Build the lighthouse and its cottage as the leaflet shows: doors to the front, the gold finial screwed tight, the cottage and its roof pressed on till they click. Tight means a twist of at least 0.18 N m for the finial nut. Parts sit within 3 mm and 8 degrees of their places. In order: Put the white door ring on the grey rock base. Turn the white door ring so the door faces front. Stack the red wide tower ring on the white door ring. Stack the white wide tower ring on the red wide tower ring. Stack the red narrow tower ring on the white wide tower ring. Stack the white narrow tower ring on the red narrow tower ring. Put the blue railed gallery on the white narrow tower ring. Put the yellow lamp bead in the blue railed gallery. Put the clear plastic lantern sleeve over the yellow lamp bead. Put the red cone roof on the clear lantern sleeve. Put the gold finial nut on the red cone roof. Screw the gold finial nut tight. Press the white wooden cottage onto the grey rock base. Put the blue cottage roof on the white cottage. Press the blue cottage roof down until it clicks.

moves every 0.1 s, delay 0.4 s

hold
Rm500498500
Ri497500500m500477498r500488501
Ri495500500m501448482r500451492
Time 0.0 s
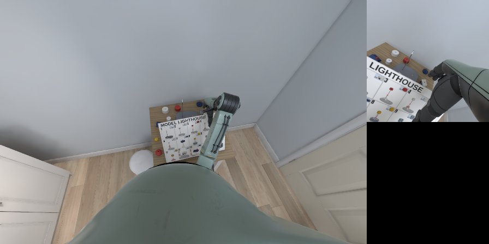C555 R535653369500600500491500600115t519487648i527625649m505626650r484626645e517656284 E494555

Ri493500499m502435455r502429465
Rm502451449r503438437
Rm502478463r503470443
hold
Rm501498492r500500491
Ri499500500m500500494r500500498
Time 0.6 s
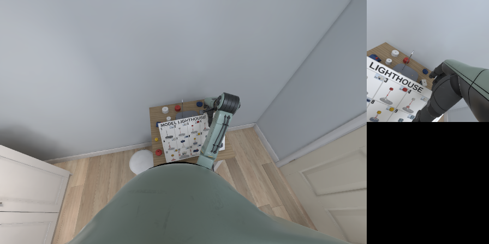C555 R535653369500600500491500600084t519487648i521622650m507558610r485555612e517656284 E494555

R493498499500499497500t500503501i500497500
R483495497501499491500t500507501i500494500
R473493495502498486500t500510501i500491500
R466492494502497482500t500511501i500491500
R463492494502497480500t500511500i500490500
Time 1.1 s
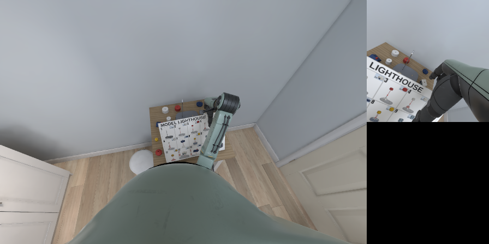C555 R534652369502600500490500600080t520487648i519620650m508553590r486548580e516656284 E494555

R464494493502498481500t500511500i500489498
R465495493503498482500t500510500i500489492
R466496493503497482500t500508497i501489486
R464497491502496484500t500509491i502491483
R460498490502496487500t501510485i501497492
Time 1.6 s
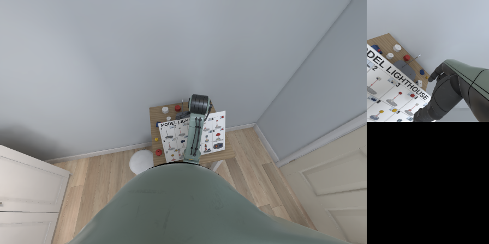C555 R518648366534594505486500599055t520504649i520604650m508553590r486548580e502659280 E494555

R456500489502495491500t502510484i501499496
R452501487500493499500t500511497i501492496m500500498r500500498
R450503485498493506500t499499501i500499498m500499500r501500500
R450506485497493508500t500500498i499500500m500499500
R451509485497492509500t501498495i499504501m500500501r500500501
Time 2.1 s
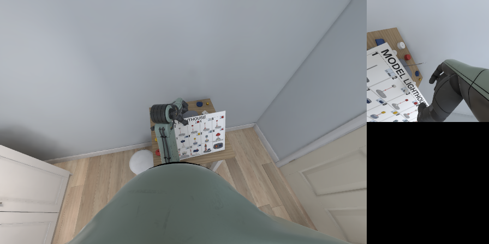C555 R497646361558580513479500598034t521520635i521592633m508553590r486548580e490662271 E494555

R451511485497492509500
R451513484496493509500t500500497
R453517483495492510500t500500498
R457524484495492510500
R465533485496496509500
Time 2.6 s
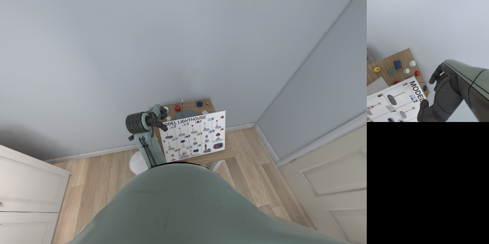C555 R469650353546587517465500594030t522522631i522590632m508552590r487548580e485662267 E494555

R474541487497501507500
R485549489498507505500
R496553491499511504500
R505555493499512503500
R510555494499512502500
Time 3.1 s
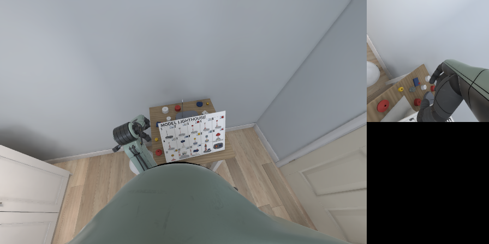C555 R447665344531594515457500590030t522522629i522590631m508552590r487548580e487664259 E494555

R512554495500511502500
R511551495500511502500
R511545495500513503500
R509536495500513504500
R507525496500511503500
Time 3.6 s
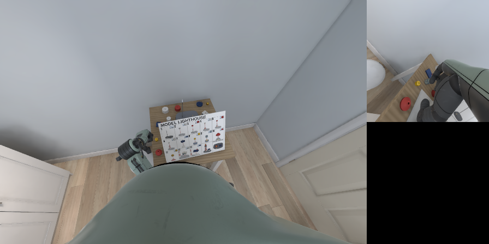C555 R448695340530595507478500598030t522522629i522590631m508552590r487548580e496666247 E494555

R505515498500507502500
R502507499500503501500
hold
hold
R502506506
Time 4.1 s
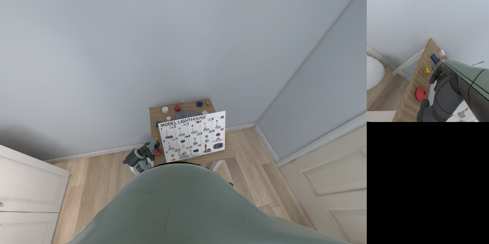C555 R452713338526597500498500600030t522522629i522590631m508552590r487548580e499666243 E494555

R504514511
R505518510
R506520507
R506518503
R505515500
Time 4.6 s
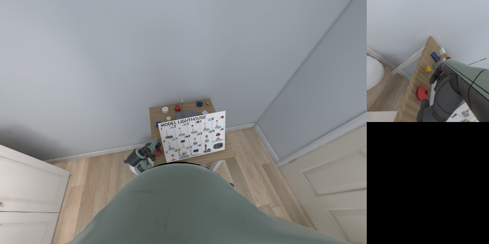C555 R453716340526597500499500600030t522522629i522590631m508552590r487548580e498666244 E494555

R503508499
R501502500
hold
Rt500501499i500498499
Rt501504499i501495499
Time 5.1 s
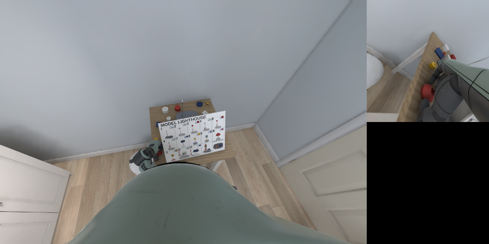C555 R456725342526597500499500600030t522522629i522590631m508552590r487548580e499666244 E494555

hold
Ri501496500
Rt500503500i501495500
Rt500501500i500498500
Rt500503499i500497498m500500497r500500498
Rt500506498i500495497m500499496r500500496
Ri501495498
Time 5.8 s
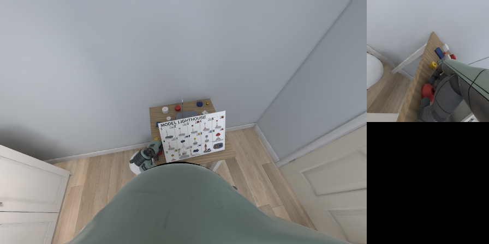C555 R456725342526597500499500600025t522526629i523585631m508552590r487548580e499666244 E494555

Rt500506498i501493498m500500496r500500496
Rm500500496r500500497
Rr500500497
Rm500500496r500501497
R500499501
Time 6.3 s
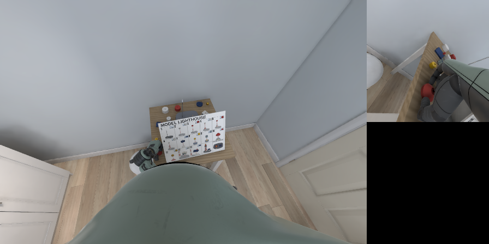C555 R456725342526597500499500600024t522526629i522586630m508552585r487548576e499666244 E494555

R499490505m500500496r500501497
R496479510
R484472510500495499500m500501497r500501497
R471471506500490497500
R462473496500486496500
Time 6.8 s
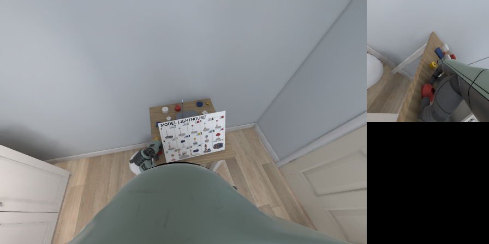C555 R456723343526597500499500600024t522526629i522586630m508552580r487549571e498666244 E494555

R461475485500484497500m500501499r500502498
R472470475500486499500
R485462470500490502500
R493459468499493503500
R496458468498496502500
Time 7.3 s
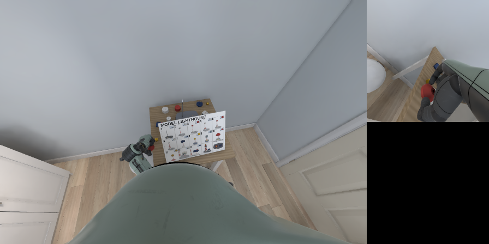C555 R441708343530595506479500598024t522526629i522586630m508553577r486551568e493665249 E494555

R497458468498498501500
R498459469
R500462471499500500500
R501467475498499501500
R501476481
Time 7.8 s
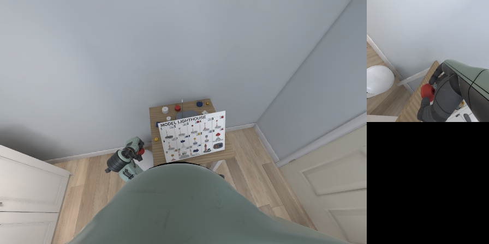C555 R435685326526596510467499594025t522526629i522586630m508554576r486552567e496666246 E494555

R500485487
R500493494499500500500
R500497499
hold
hold
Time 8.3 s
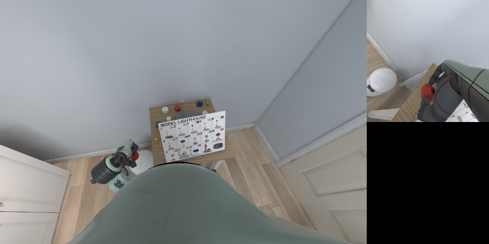C555 R434669313524597510465499594025t522526629i522586630m508554576r486552567e494666247 E494555

hold
B500500497
B500500493
B500500488
B500500483
B500500477
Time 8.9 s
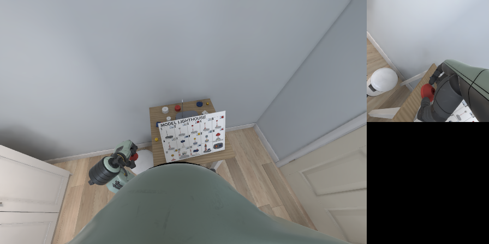C555 R434669313524597509465500594025t522526629i522586630m508554576r486552567e493666247 E494555

B500500472
B500500468
R501500500 B500500464
B500500460
B500500456
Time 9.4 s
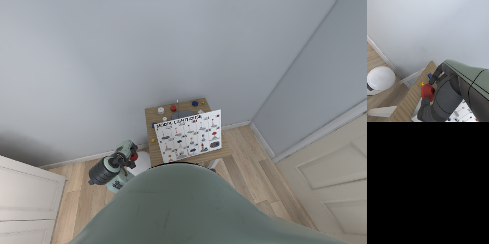C555 R434669313524597509465500594025t522526629i522586630m508554576r486552567e494666247 E494555

B500500453
B500500449
B500500445
R500500501 B500500442
B500500440
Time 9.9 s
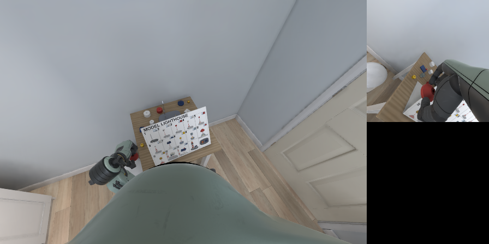C555 R435669313524597509465500594025t522526629i522586630m508554576r486552567e494666247 E494555

B500500438
B500500436
B500500434
B500500433
B500500432
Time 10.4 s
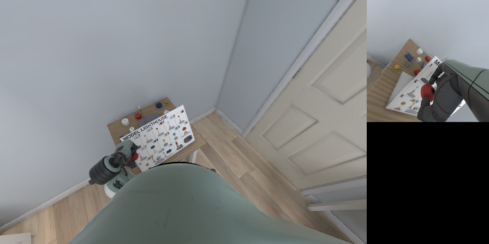C555 R435669313524597509465500594025t522526629i522586630m508554576r486552567e494666247 E494555

B500500431
B500500431
B500500431
B500500431
B500500432
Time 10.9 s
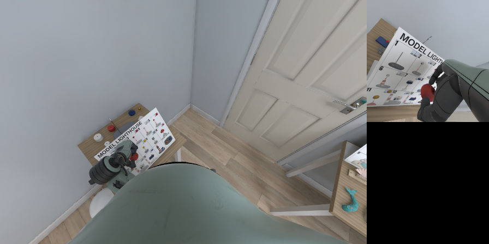C555 R435669313524597509465500594025t522526629i522586630m508554576r486552567e494666247 E494555

B500500434
B500500436
B500500438
B500500440
B500500442
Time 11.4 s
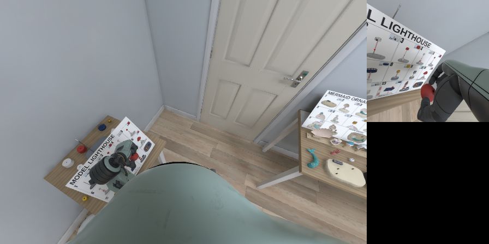C555 R435669313524597509465500594025t522526629i522586630m508554576r486552567e494666247 E494555

B500500445
B500500449
B500500452
B500500456
B500500460
